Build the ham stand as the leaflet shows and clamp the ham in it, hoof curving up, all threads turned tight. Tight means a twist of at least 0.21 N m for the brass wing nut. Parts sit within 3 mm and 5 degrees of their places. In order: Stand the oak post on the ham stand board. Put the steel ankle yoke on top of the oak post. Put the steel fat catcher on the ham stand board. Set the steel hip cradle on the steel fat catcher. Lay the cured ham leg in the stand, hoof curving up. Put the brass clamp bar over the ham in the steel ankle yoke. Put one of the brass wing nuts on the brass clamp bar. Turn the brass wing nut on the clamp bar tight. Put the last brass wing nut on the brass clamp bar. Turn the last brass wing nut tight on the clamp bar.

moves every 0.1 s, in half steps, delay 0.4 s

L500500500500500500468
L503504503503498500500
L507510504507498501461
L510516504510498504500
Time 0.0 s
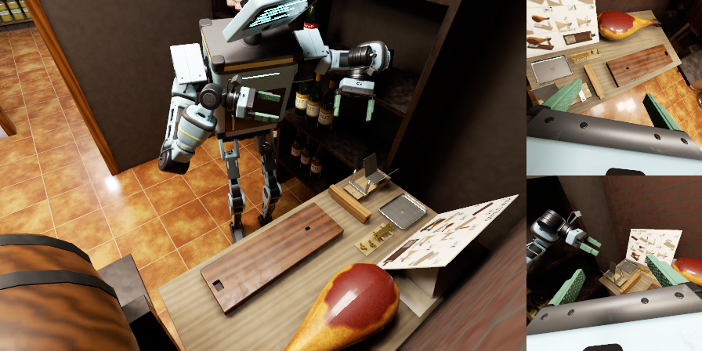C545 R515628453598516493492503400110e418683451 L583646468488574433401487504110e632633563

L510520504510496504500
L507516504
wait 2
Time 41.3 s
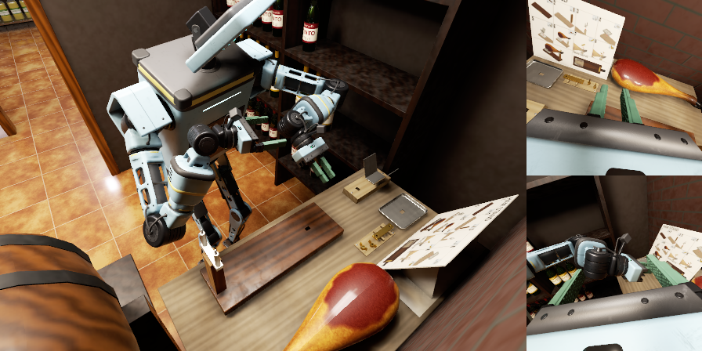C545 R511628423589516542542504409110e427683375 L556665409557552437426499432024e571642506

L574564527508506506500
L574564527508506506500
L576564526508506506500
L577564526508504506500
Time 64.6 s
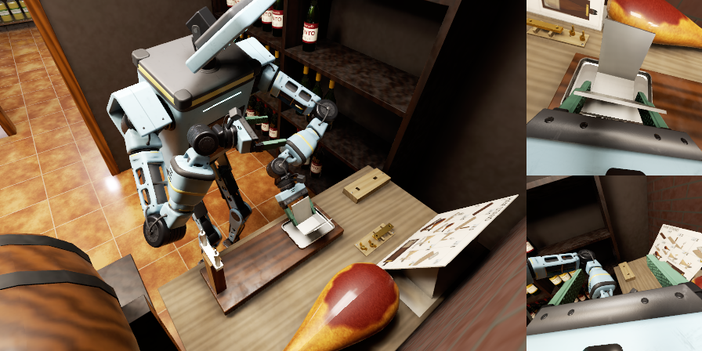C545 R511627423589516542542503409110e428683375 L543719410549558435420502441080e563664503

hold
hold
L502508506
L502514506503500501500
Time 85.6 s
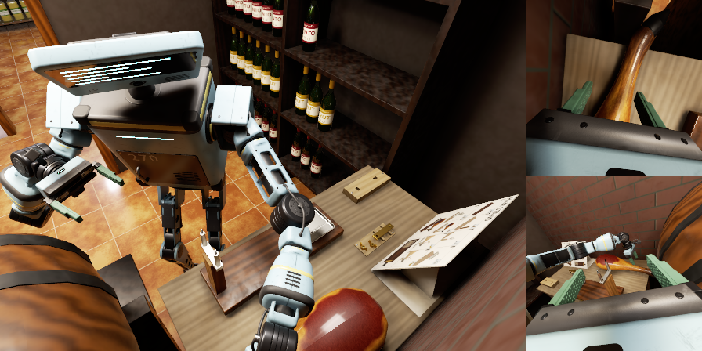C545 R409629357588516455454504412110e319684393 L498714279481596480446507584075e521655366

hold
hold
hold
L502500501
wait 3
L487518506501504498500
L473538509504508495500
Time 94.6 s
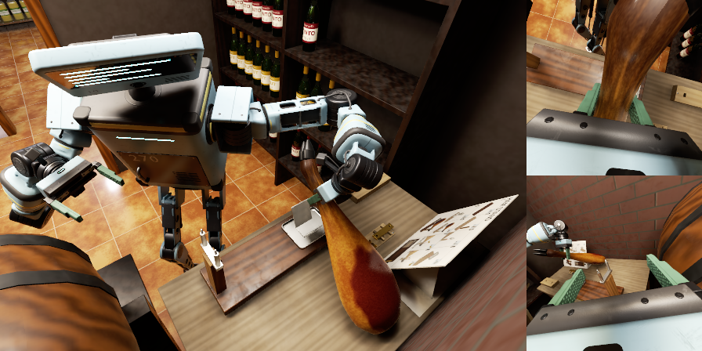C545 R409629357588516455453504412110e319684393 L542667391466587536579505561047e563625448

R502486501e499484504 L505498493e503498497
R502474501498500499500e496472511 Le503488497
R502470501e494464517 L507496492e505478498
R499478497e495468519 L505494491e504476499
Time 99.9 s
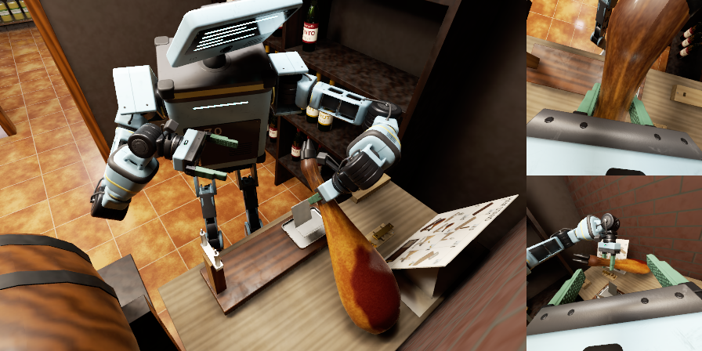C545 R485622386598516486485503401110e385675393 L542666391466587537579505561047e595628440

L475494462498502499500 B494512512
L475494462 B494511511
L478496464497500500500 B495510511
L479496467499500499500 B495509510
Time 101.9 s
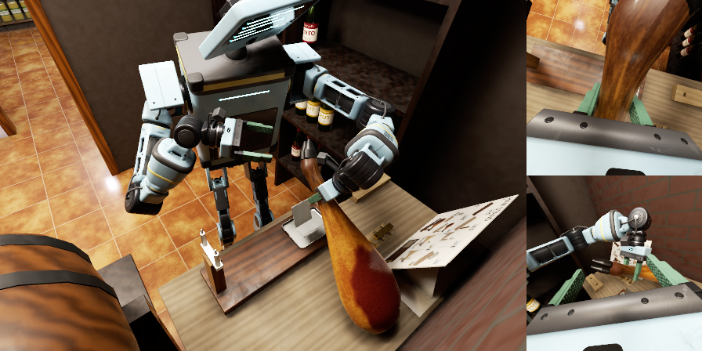C545 R507623401599516497496503400110e408675397 L542667392466587537579505561047e591628442

R496518487482494487484
R495524483476492484500
R495524483473492481494
R497526483472492480500 L509492492
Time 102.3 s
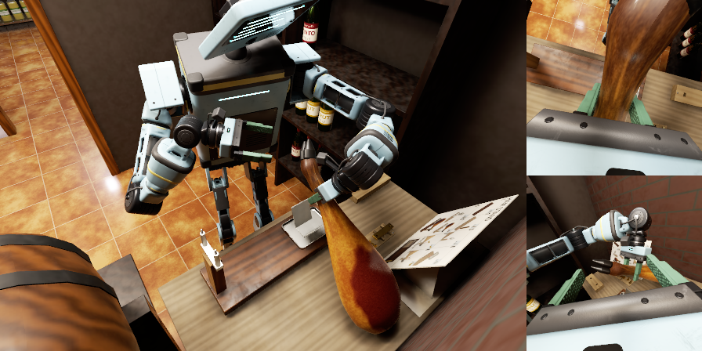C545 R507623401599514497497501400109e407676398 L542667392466587537579505561047e591628442

R499528484472492480496
R504532487472492480500
R511538489473492481496
R521542490472492483500
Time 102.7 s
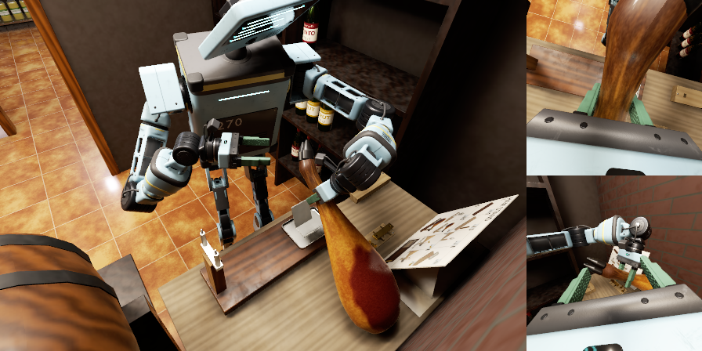C545 R506629397600499503503479402084e399683407 L541668393466586537579505560047e591628443

R528546492470492481495
R537552495472492480500
R545556498472492480500
R552560499470492481500
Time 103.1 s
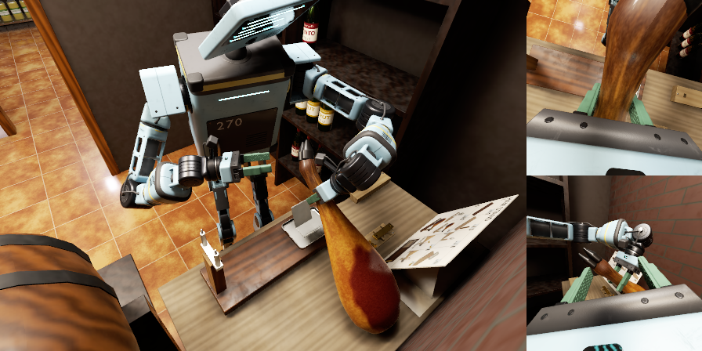C545 R508636395599488510504461408080e396688413 L541668392466586537579505561047e591628443

R554560501472494483500
R545550500478494486500
R534538500483496489500
R518522499490498493500
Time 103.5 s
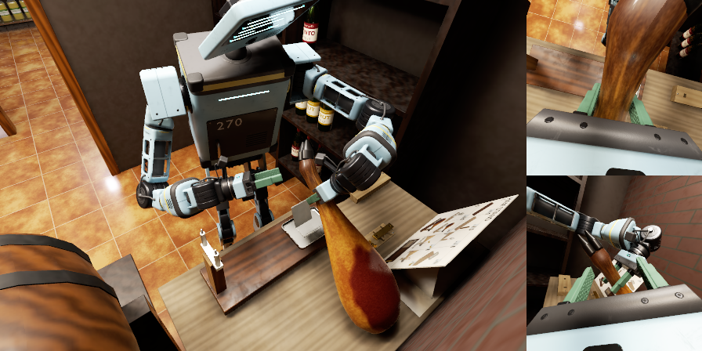C545 R519649395594475521502441420075e408696422 L541668392466586537579505560047e591628443

hold
hold
hold
hold
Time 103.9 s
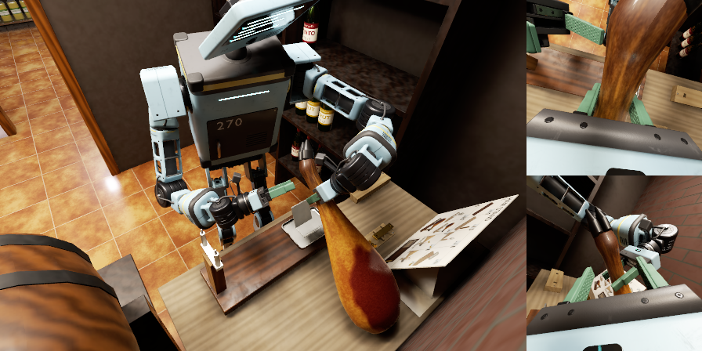C545 R524656396592470526499433426075e419700427 L541668392466586538580505560047e591628443

hold
hold
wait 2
R503502494
hold
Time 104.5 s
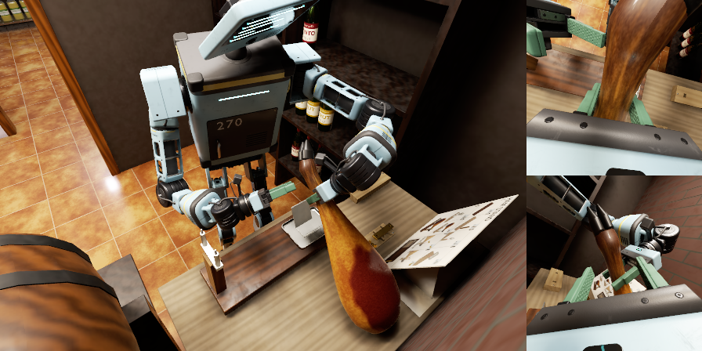C545 R524656396592470526499432426075e419700427 L541668392466586537579505560047e591628443

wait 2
R524494507
R548488515501500501500
R562484520
R565482520
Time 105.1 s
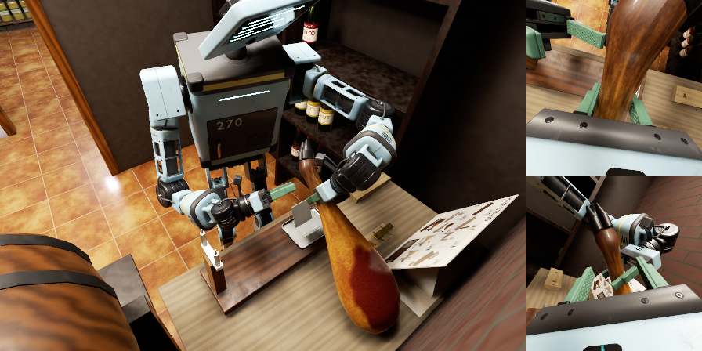C545 R525656395592470526499432426075e419699426 L541668392466586538579505560047e591628443

R565482518
R563482516
R561482516
R556482515
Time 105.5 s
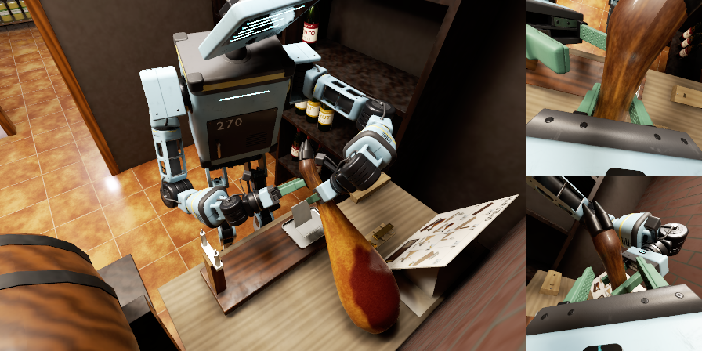C545 R535653399592471526500433426075e427698425 L541668393466586538580505560047e591628443

R545488512
R534492506
R520496503
R513498502501500501460
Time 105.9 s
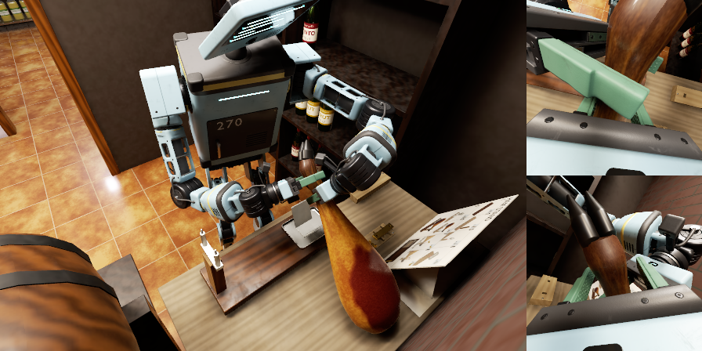C545 R548649403592471526500433426075e437695423 L541668392466586538580505560047e591628443

R508500500501500501460
R508500500500500500460
R508500500500500500460
R508498500500500500460
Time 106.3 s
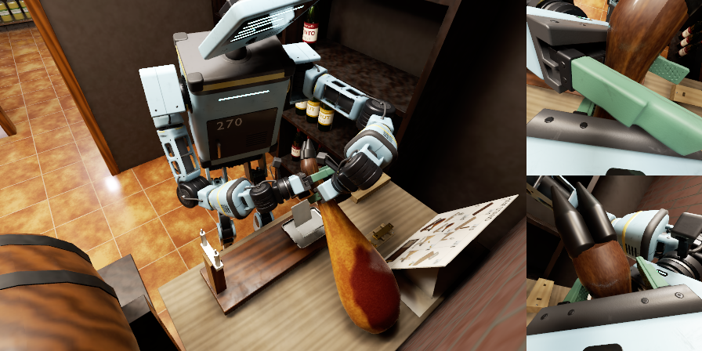C545 R553648404592471526500433426074e440694422 L543667393467586538580505560047e591628443

R508498500500502500490
R508498500500502500490
R508498500500500500490
hold
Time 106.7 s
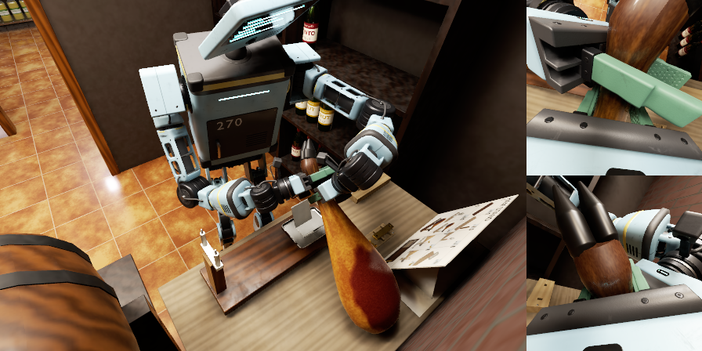C545 R553648404592471527500433426042e440694422 L543667393467587538580504560047e591628443

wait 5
L499498490499496501515
hold
hold
hold
L506488494e499484499
L513468487e494458494
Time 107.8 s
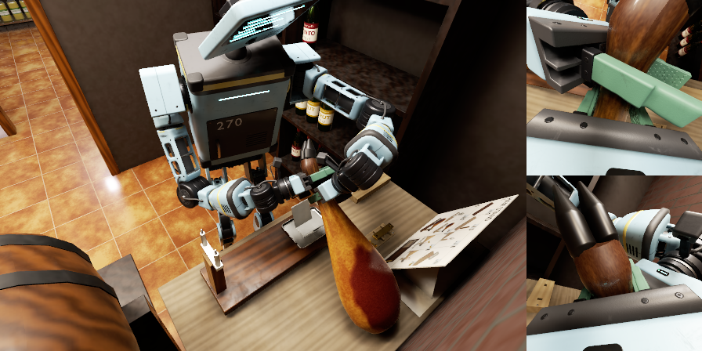C545 R553648405592471527500433426042e441694423 L542667392466587537580505560055e590628442

L520450478e489442491
L524444473e483444489
L526448478499496504503e493460499
L526458486494488514500e517482514
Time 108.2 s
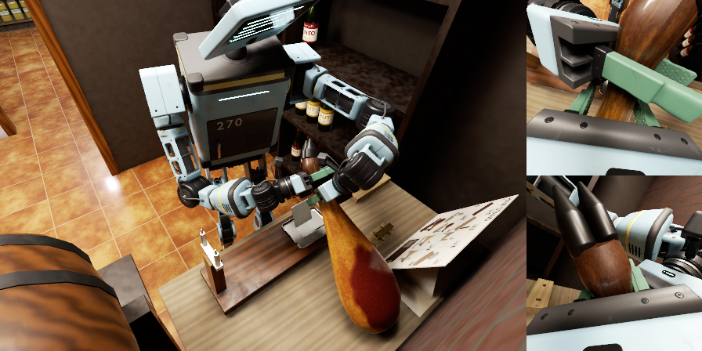C545 R554648405592470526499433426042e441694423 L543665391466587537579505561062e590624442

L524476496491482523500e539504532
L520492503487480527500e550518543
L515500507487480527503
L514502509488480528500
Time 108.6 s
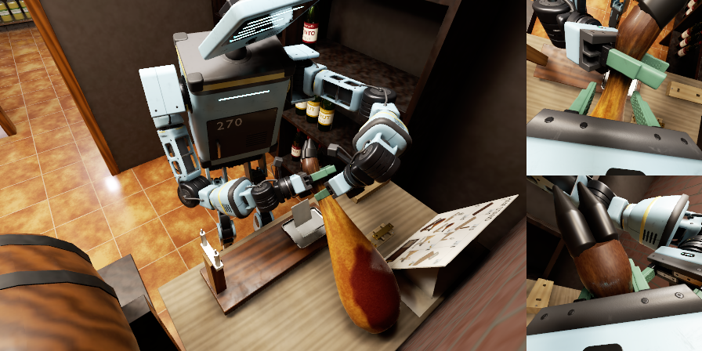C545 R554648405592470526499433426042e441694423 L548653386463586535577508563065e589615442

L513506507488480528500
L513506507488478528500
L511506509488478528503
L507508510488480528500
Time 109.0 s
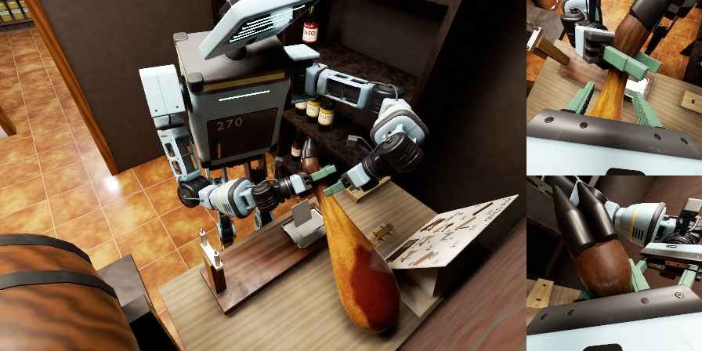C545 R554648405592470526499433426042e441694423 L552651387440578518562530573068e600620452

L504510510488480528500
L504514510488480528500
L504514510488478528500
L501514510488478528500
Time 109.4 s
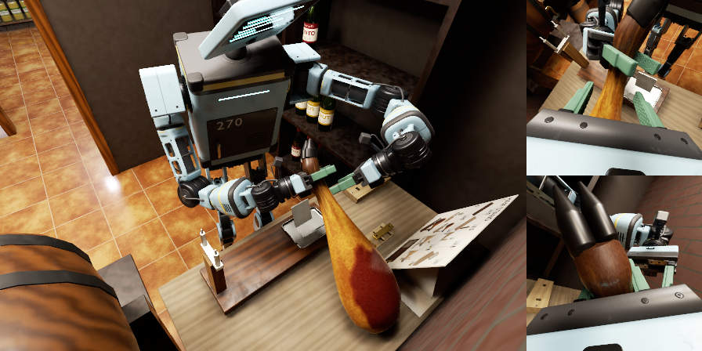C545 R554648405592470526499433426042e441694423 L554652389425566503544546577071e609628465

L497516508487480527500
L489518506487480527500
L472520497491484523500e504526527
L452524485496492513500
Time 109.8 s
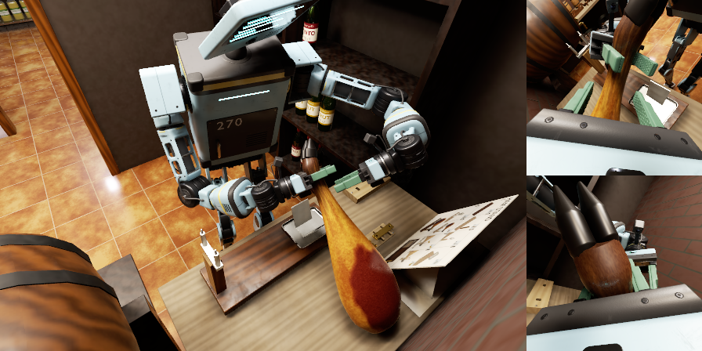C545 R554648405592471526499433426042e441694423 L555655391414549484520560577071e614636478

L439524478499498504495
L437522475
L441522480
L446520482
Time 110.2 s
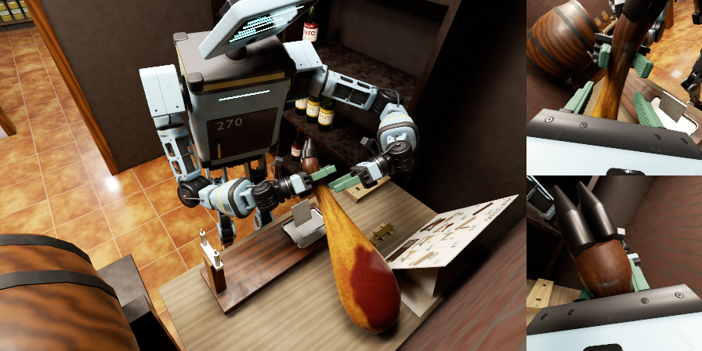C545 R554648405592471526499433426042e441695423 L551659392410532470499568574071e615642483

L455518483
L465514484
L479508490500500500497
L484506496
